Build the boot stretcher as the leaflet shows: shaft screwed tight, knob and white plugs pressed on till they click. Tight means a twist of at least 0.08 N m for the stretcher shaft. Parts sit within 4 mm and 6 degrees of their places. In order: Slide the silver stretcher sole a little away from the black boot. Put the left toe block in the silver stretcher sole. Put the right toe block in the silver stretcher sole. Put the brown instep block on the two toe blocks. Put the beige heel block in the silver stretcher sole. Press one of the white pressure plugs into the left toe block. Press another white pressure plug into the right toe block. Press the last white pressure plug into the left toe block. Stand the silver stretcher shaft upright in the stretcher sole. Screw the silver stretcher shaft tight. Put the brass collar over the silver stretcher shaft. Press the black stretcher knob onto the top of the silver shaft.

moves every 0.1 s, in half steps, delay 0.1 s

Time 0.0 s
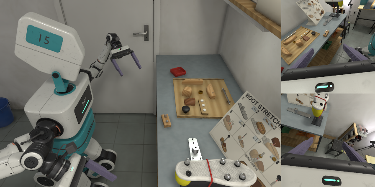C537 R472661326574565486498481402128e350633320 L482661521546559434418502443128e412685569

hold
R500496500 L500496500
R500488500e500488500 L500488500e500488500
R500478500e500474500 L500476500e500476500
R500466500e500464500 L500466500e499466498
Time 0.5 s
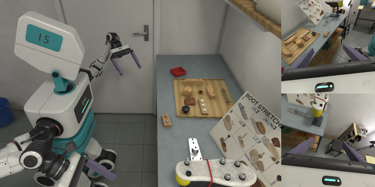C537 R472659326574565486498481402128e350632320 L482659521546559434418502443128e412684569

R500458500e500458500 L500458500e500458500
R500448500e502456499 L500448500e503450503
R500450500e502458499 L500450500e503450503
R500456500e502460499 L500456500e501456502
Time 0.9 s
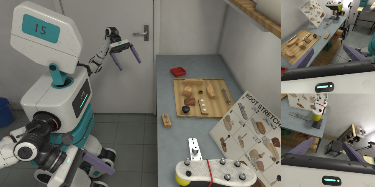C537 R472649326575565486498482402128e350624319 L482649521546559434418502443128e412675570

R500460500e500460500 L500460500e500460500
R500458500e500460500 L500458500e500460500
R500462500e500460500 L500462500e499462498
R500462500e500460500 L500460500e499460498
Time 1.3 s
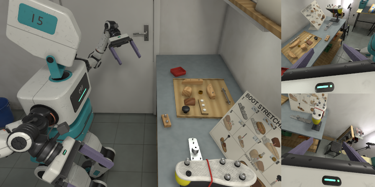C537 R472640326574565486498481402128e350615319 L482640521546559434418502443128e413665570

R500458500e500458500 L500458500e500458500
R500458500e500458500 L500458500e500458500
R500458500e500458500 L500460500e500460500
R500460500e500458500 L500460500e500460500
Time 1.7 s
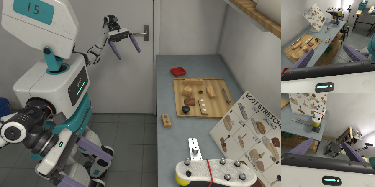C537 R472631326574565486498481402128e350606319 L482631521546559434418502443128e413656570

R500460500e500458500 L500460500e500460500
R500460500e500458500 L500460500e500460500
R500460500e500460500 L500460500e500460500
R500460500e500460500 L500460500e500460500
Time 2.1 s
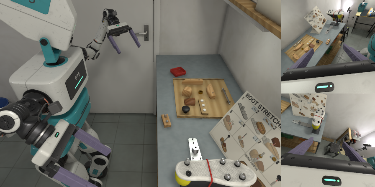C537 R472622326574565486498481402128e350597319 L482622521546559434418502443128e413648570

R500464500e498460501 L500464500e497462499
R500472500e496460501 L500472500e494470496
R500482500e496472501 L500482500e497482497
hold
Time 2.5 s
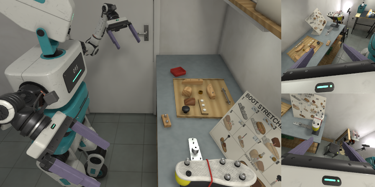C537 R472615326574565486498481402128e350588319 L482615521546559434418502443128e412640569

hold
hold
hold
hold
R512508510500500500497 L488508502500494500500
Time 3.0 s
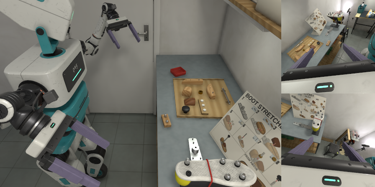C537 R472615326574565486498481402128e350587320 L482615521546559434418502443128e412639569

R528520524503498501490 L474516505500488500500
R546532541503496501500 L458528508500480500500e458542477
R561540552503496501485 L445536511500476500500e428546471
R568546561503496503500 L434542513500472500500e407546459
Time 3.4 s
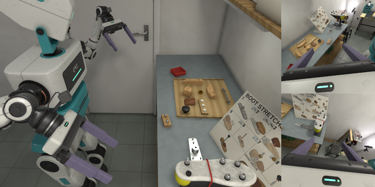C537 R479620332574566488500483402112e357585315 L475619522554559440425502434128e407645566

R570546560505496502493 L433542513501470502500e395540450
R560538549504496501500 L442536510501476502500e408528450
R546530539 L456526507501482502500e430518457
R540526535502498499500e611626490 L464522506498486501500e440514458
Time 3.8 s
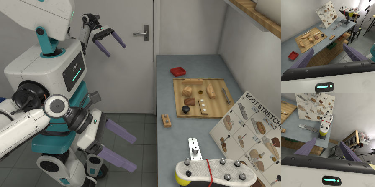C537 R493629344573568492503486401105e385597302 L462627525565559452440502420128e387654556

R545530537504498501493e603604508 L469520507498488501500e443510459
R556538550503496501500e608590523 L470518506501488502500e443504459
R566550561503496501494 L475514507501490502500e451500462
R572556564503496503500 L486508503e471500478
